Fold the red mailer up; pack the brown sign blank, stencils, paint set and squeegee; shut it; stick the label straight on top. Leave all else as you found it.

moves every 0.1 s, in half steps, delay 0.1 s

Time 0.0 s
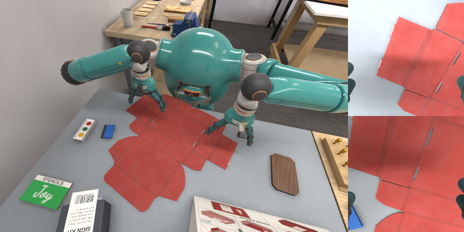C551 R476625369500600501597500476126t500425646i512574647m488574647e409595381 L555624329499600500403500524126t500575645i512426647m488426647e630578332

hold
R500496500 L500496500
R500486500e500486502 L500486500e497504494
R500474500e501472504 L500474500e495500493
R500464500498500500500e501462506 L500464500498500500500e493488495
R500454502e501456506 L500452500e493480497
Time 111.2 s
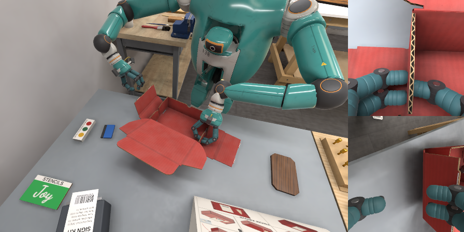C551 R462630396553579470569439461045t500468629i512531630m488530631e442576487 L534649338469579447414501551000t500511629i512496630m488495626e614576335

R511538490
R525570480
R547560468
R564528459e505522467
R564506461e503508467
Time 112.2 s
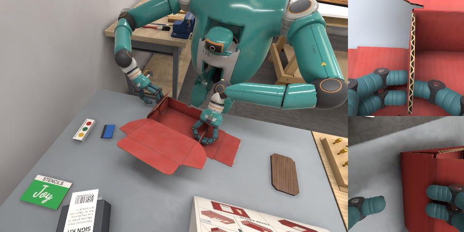C551 R485638383553579470569439461045t500468629i512530630m488530631e445584475 L534649338470579447414501551000t500511629i512496630m488495626e614576335

R550492469508500511500i500501501
R550502469511500514500m500505503
R533516480514500522500i500505504m500505503
R511518492514500526500i500504503
R502520498517500528500i500503503m500500501 L504528501500500500500
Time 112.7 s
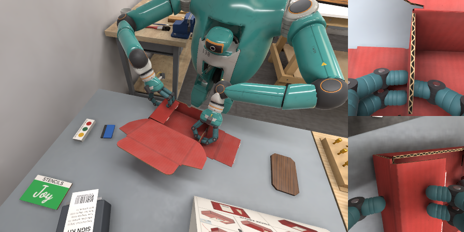C551 R495638377541588477577453456046t500468629i512530630m488531631e446583462 L534649338469579447414501551000t500511629i512496630m488495626e614576335

R500520498517500530500i500502502m500499500
R498520498511502529500
R494520501505502530500
R490520504505502528500i500499500m500498500
R490520502503502528500i500498500
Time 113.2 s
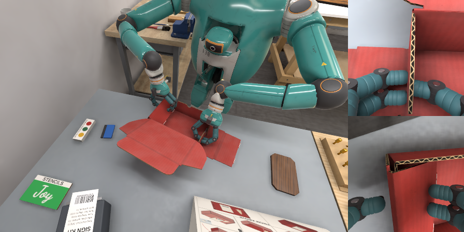C551 R494643378513598486586482452047t500468629i512533632m488531631e449580450 L534649338469579447414501551000t500511629i512496630m488495626e614576335

R490520502503502530500i500497499
R492520501503502528500t500502500i500500501m500499500
R494518499t500506499i500497500m500497499
R498516500501500504500i500498500
R498512500i500497499
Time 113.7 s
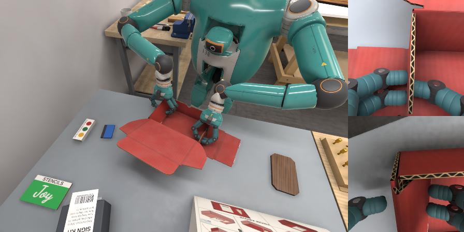C551 R492647379495599487587498451043t500471629i512532632m488530630e451580446 L534649338469579447414501551000t500511629i512496630m488495626e614576335

R500506498i500498499
Ri500498499m500498500
Rt500502500i500498499m500498500
Ri500498499
Ri500498499m500498500
Rm500498500
Ri500498499
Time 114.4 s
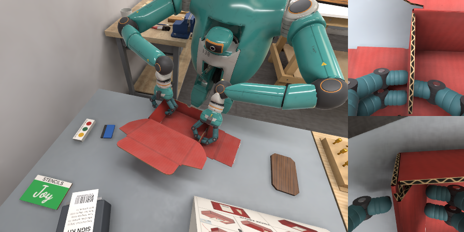C551 R492648379495599487587498451036t500476629i512529630m488528630e451580446 L534649338469579447414501551000t500511629i512496630m488495626e614576335

Rt500501499i500498499m500497499
Rt500502499i500497499
Rt500502499m500496499
Rt500502499i500497499m500496499
Rt500503499i500496499m500496499
Ri500496499m500495499
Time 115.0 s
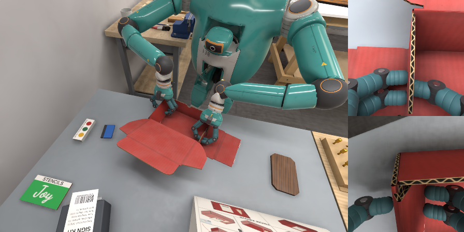C551 R492648379495599487587498451031t500478627i512527630m488526630e451580446 L534649338469579447414501551000t500511629i512496630m488495626e614576335

Rt500503500i500496499m500495499
Rt500503500i500495499m500494499
Rt500503500i500495499
Rt500504499i500494499m500493498
Rt500504499i500494499m500493498
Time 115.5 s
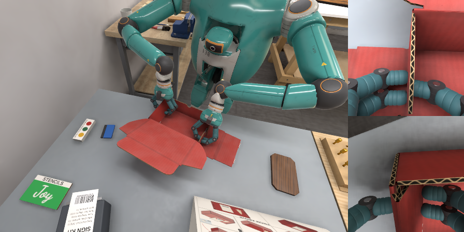C551 R493648379495599487587498451024t500482627i512524630m488523630e451581445 L534649338469579447414501551000t500511629i512496630m488495626e614576335

hold
Rt500503499i500494498m500493498
Rt500505498i500492497m500491497
Rt500505498m500491497
Rt500506498i500492497m500490496
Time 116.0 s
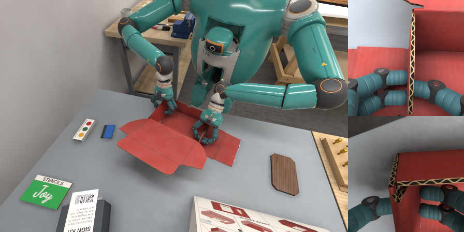C551 R493648379495599487587498451019t500485626i512522630m488521630e451581445 L534649338469579447414501551000t500511629i512496630m488495626e614576335

Rt500506498i500491497m500490496
Rt500507497m500489495
Rt500508496i500491496
Ri500490496m500489495
Rt500509496i500490495m500488495
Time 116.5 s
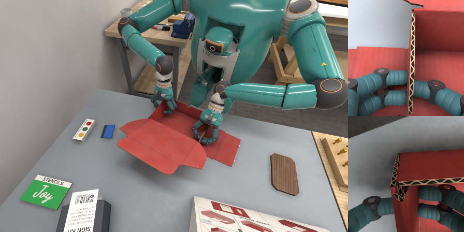C551 R492648379495599487587498451016t500486626i512520630m488519630e451581446 L534649338469579447414501551000t500511629i512496630m488495626e614576335

Ri500489495
Rt500509496
Rm500488494
hold
hold
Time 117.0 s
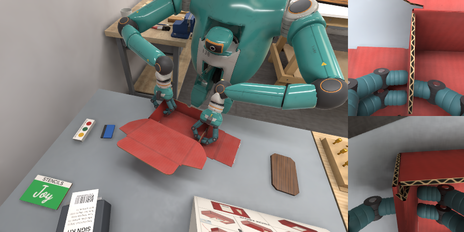C551 R492648379495599487587498451014t500487627i512519630m488518631e451580446 L534649338469579447414501551000t500511629i512496630m488495626e614576335

L504526501t500493496i500505497m500505499
L504522501t500499500i500501500m500501500
L504520501t500502500i500499500m500499500
L505518503t500503500i500497500m500497501
L507514503t500504500i500496500m500496501
L507506503t500508500i500489500m500489503
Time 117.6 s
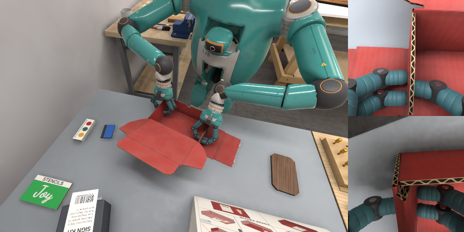C551 R492648379495599487587498451014t500487627i512519630m488518631e451581446 L534649338469579447414501551002t500513629i512494630m488495625e614576335

L504476501t500516500i500481500m500479505
L500442500t500517500m500470505
Rt500510496i500490496m500488494 L496412499t500512500i500484500m500480503
L490404504500500502500i500490500m500491501
R500506502502500500500 L464416516513502504500
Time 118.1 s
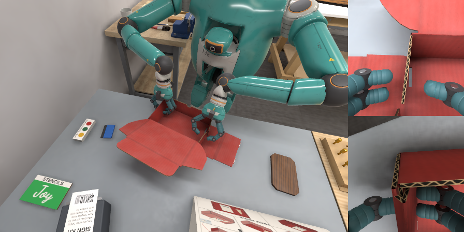C551 R492647378495599487587498451014t500487627i512518630m488518631e451580446 L535638338469579447414501551041t500530629i512476630m488470630e616570333

Rt500510495i500489495m500487494 L438438527525506504500
L415468539532508507500t500500501e452480502
L404490544536508508500
L402500547537510506500
L402500545539510506500
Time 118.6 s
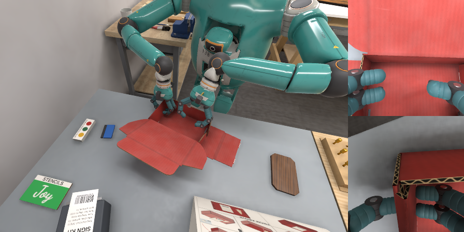C551 R492648379495599487587499451012t500488627i512517631m488517631e451580445 L514623348462588471418482554046t500532630i512470631m488469630e603563334

L402500545540508508500
L404500546538508508500
L406502546537508506500
L408502544535508504500
L421502538525506504500
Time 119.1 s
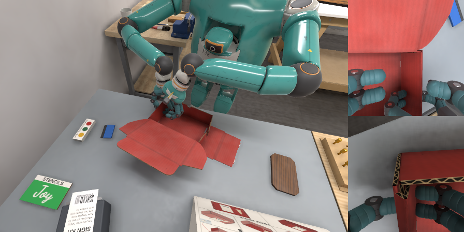C551 R492648379494599487587499451012t500488627i512517631m488517631e451580445 L487623361456590507423459549046t500532630i512469631m488469630e584569341

L436502531512502502500
L457512521504500501500
L476522512
R502502500 L490520504
hold
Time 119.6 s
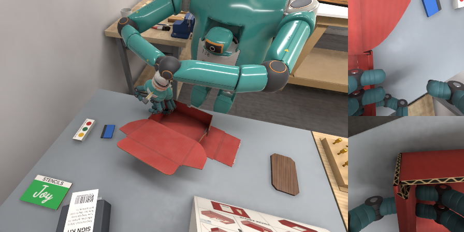C551 R492648379495599487587499451011t500488627i512517631m488516631e451580445 L474625368456588516425454547046t500532630i512469631m488469630e575571347

hold
hold
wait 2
L502500500
hold
L500500500
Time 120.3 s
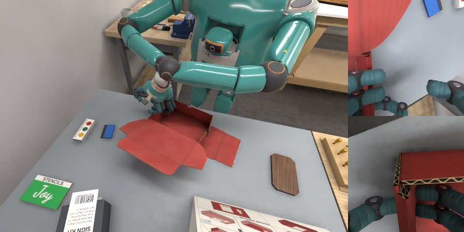C551 R492648379495599488587499451011t500488627i512517631m488516631e451580445 L474625368455588516425453547046t500532630i512469631m488469630e575572347

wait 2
L498504500
L496510501498502502500
Rt500510495i500490495m500487493 L498516500
L500520500498500500500
L500520500
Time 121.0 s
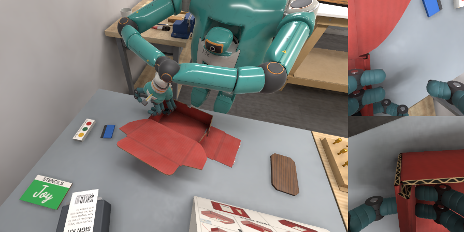C551 R492648379495599488587499451011t500488627i512516630m488516631e451580445 L474628368455588516426453548046t500532630i512469631m488469630e574573348

L500524500
L500530500m500498503
L500534500m500496504
L500534502i500497502m500494506
Rt500511495m500490494 Li500495503m500491507
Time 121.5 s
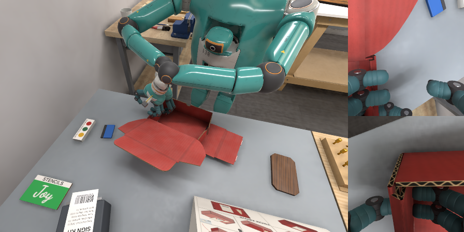C551 R492648379495599488587499451005t500490627i512513629m488512629e451580446 L473630368455588514425454548040t500532630i512474628m488477626e574574348

Li500493504m500489508
Li500491504m500486508
Rt500509496i500494497m500492495 Li500490504m500485509
Rt500508497i500495498m500493496 L502532500i500489504m500483509
Rt500507497i500496498 L502536500i500488505m500481510
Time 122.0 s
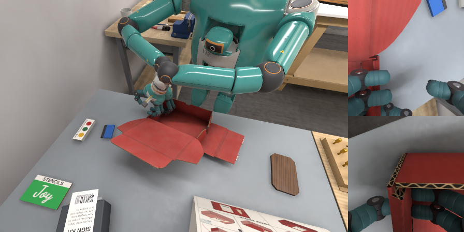C551 R492648379495599488587498451005t500490627i512513629m488512629e451581446 L473630368456589514425455549039t500532630i512474629m488477626e573573348

Rt500506498m500494497 L502538500m500479510
L502542500i500487504m500478510
Ri500497498 Lm500477509
Li500487503m500476509
Rm500495497 Li500487503m500476509
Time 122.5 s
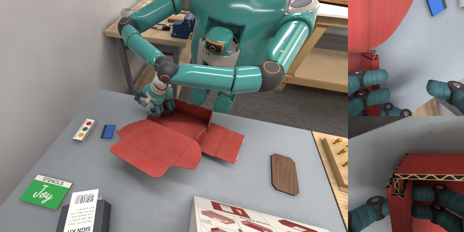C551 R492648379495599488587499451005t500490627i512513630m488512630e451581446 L473630368456589514425455549042t500532630i512471630m488475628e573573349

Lm500476509
Ri500497499
hold
Rt500505498 Lm500478508
hold
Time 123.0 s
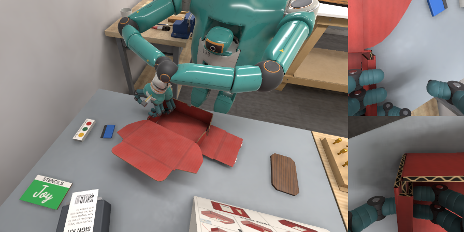C551 R492648379495599488587499451005t500491627i512513630m488512630e451581446 L473629368457589514425456549046t500532630i512468631m488471629e573573349

Li500493503
Rt500506498i500495497m500493496 Lm500481507
R498502498 Li500494503
Li500495502
hold
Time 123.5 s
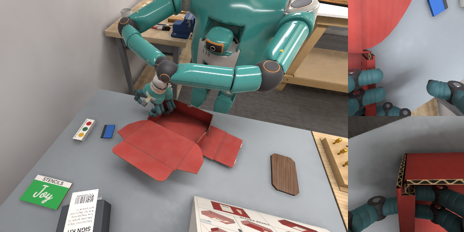C551 R492648379495599488587499451005t500491627i512514630m488513630e451581446 L473629368457589513424456549047t500532630i512467631m488470630e572573349

Li500496502m500482507
R498502498
Li500497503
Li500497502
Li500497502
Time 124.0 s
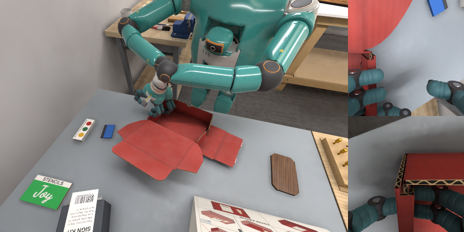C551 R492648379495599488587499451005t500491627i512514630m488513630e451581446 L473629368457589514425456549046t500532630i512468631m488470630e572573349

Rt500505498 Li500497502m500482508
Rt500502499i500498499m500497498 L506522499i500498502
Rt500499500i500501500m500501500 L514490498
Rt500498500i500501500m500501500 L539472493
R496500499t500496501i500503500m500502500 L576466483i500502498m500487502
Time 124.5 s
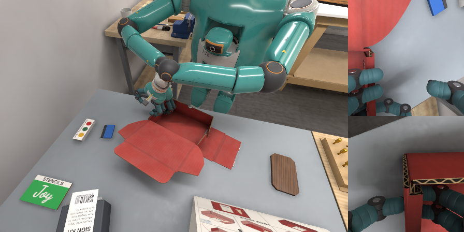C551 R492649379495599488587498451007t500491626i512515631m488514631e451581446 L476627368457589514425456549051t500532630i512466633m488462636e574572347

Rt500496501i500504500m500503500 L602470479502500500500i500503498m500501498
Rt500489503i500509500m500509500 L610482480500500490500i500503498m500512495
Rt500484503i500512500m500513500 L610490480499500484500m500514495
Rt500489502i500506500m500508500 L608492476499502484500m500511495
R502482502t500494501i500503500 L606494468497502484500m500506497
